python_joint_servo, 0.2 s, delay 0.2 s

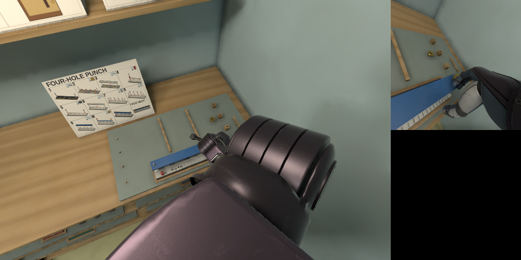R joints -24 4 17 109 -26 -79 79, 235 -360 124, 0 0 -100, 2 -100 0, 45, tips 13 9 105, 19 66 105, 4 67 105, -8 33 55, -18 33 50. Torso joints 923. Base. Head -48 60. Camera 93 -51 827, 33 -37 -87, -75 -67 0
arm.servo_j([-0.414, 0.078, 0.292, 1.906, -0.447, -1.377, 1.378])
arm.gripper.move(0.045)
arm.move_thumb(0.013, 0.009, 0.105)
arm.move_index(0.019, 0.066, 0.105)
arm.move_middle(0.004, 0.067, 0.105)
arm.move_ring(-0.008, 0.033, 0.055)
arm.move_little(-0.018, 0.033, 0.050)
torso.move(0.923)
base.move(0.000, 0.000, 0.000)
head.move(-0.843, 1.051)

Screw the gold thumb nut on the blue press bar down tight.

arm.servo_j([-0.338, 0.115, 0.294, 1.841, -0.426, -1.388, 1.364])
arm.gripper.move(0.049)
arm.move_thumb(0.012, 0.008, 0.104)
arm.move_index(0.020, 0.070, 0.106)
arm.move_middle(0.005, 0.072, 0.106)
arm.move_little(-0.018, 0.033, 0.049)
head.move(-0.841, 1.050)
